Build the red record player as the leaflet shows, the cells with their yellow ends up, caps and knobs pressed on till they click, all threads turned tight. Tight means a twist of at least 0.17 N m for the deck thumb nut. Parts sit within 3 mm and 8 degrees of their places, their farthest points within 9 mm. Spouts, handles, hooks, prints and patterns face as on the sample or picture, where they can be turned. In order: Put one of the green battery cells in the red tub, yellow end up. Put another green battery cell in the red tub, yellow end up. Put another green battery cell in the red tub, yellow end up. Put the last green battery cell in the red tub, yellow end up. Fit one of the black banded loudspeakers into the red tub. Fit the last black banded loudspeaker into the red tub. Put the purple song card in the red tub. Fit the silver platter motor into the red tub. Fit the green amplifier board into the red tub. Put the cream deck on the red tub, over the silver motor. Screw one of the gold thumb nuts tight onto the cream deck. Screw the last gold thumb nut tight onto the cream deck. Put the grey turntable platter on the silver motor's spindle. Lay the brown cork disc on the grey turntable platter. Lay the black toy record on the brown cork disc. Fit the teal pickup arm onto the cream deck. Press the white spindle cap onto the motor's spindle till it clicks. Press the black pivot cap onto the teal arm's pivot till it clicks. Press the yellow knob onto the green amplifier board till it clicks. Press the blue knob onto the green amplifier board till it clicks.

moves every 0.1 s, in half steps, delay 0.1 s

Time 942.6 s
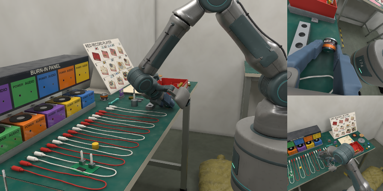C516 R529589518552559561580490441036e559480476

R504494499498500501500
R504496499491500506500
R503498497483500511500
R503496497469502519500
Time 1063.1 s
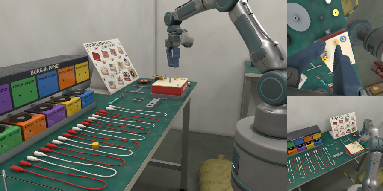C516 R545562600507599488554487417029e591479528

R594512551499464498500
R578540544501472497500
R556570532502480499500
R530584516502488499500
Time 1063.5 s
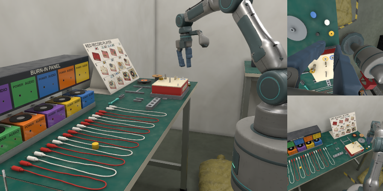C516 R564565611510599490572486432029e597480533

R512580504
R501560497
R501542497
R501524497
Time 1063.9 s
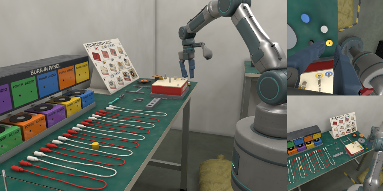C516 R568582613511599490576486436029e597484538

R501516497
hold
R501500497
hold
